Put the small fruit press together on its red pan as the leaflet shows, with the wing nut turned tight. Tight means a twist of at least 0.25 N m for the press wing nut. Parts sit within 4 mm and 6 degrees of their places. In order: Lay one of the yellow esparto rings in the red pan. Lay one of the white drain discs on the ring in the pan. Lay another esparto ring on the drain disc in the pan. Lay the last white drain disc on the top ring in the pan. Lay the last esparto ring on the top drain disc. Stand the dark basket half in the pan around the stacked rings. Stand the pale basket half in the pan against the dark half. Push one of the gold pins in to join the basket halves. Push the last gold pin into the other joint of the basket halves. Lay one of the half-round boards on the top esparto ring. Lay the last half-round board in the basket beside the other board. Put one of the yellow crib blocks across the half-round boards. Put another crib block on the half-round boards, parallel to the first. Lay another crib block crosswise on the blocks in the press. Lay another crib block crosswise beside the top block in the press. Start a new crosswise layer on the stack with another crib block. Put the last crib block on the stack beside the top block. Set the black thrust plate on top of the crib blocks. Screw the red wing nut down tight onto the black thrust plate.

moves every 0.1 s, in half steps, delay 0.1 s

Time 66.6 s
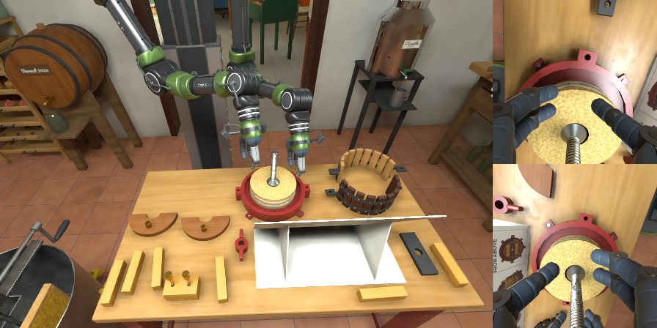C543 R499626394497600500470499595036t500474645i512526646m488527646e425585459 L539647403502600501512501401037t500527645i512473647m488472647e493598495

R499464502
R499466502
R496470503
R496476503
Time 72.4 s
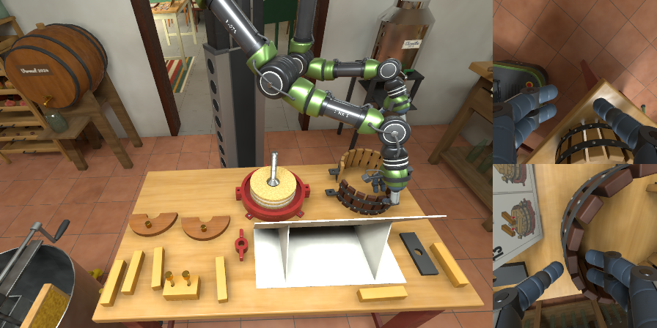C543 R604652376515597519489483598024t500479646i512520647m488520647e521573424 L639647458502600502558500419039t500529646i512473647m488472647e554598515

R498518501
R500520500t500505500i500496500m500496500
R498518501t500506500i500495500m500495500
R498510501t500506500i500495500m500495500
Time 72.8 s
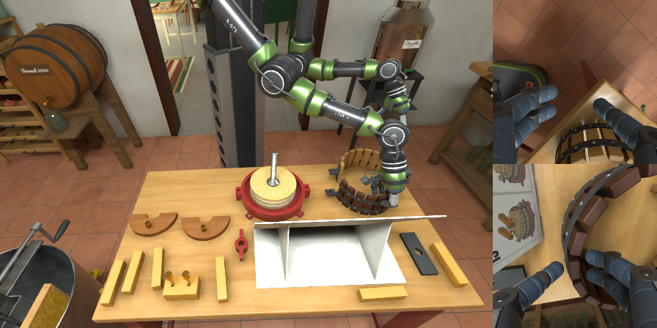C543 R605655376515597519489483598020t500481646i512518647m488518647e522571423 L639647458502600502558501419039t500529646i512473647m488472647e554598515

Rt500506500i500495500m500495500
Rt500506500i500495500m500495500
Rt500501499i500495500m500495500
R497500502t500503499i500499500m500499500
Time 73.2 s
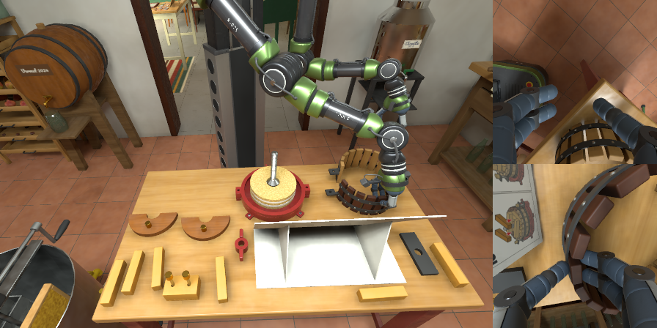C543 R605656376515597518489483598010t500486646i512513647m488513647e523571423 L639647457502600502558500419039t500529646i512473647m488472647e554598515

Rt500513494i500492496m500492496
Rt500523489i500485493m500484493
Rt500529483i500479489m500479489
Rt500527485i500479490
